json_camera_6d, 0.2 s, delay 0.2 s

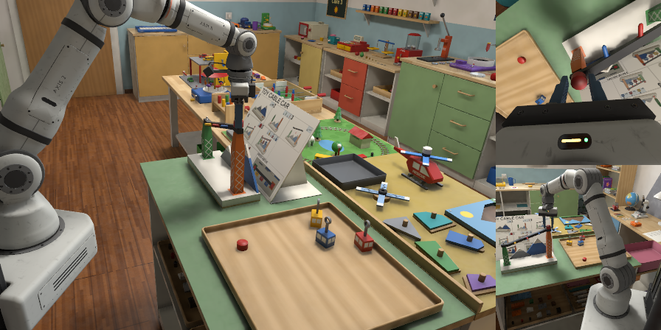R -28 -127 1184, -4 90 43, -5 -44 90, 37. Base. Camera 668, 4 -90 -43
{"arm": {"position": [-0.028, -0.127, 1.184], "rotation": [-0.998, -0.012, -0.060, -0.049, -0.435, 0.899], "gripper": 0.037}, "base": [0.000, 0.000, 0.000]}

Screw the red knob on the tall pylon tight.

{"arm": {"position": [-0.028, -0.128, 1.184], "rotation": [-0.932, 0.125, -0.340, -0.361, -0.415, 0.836], "gripper": 0.037}, "base": [0.000, 0.000, 0.000]}
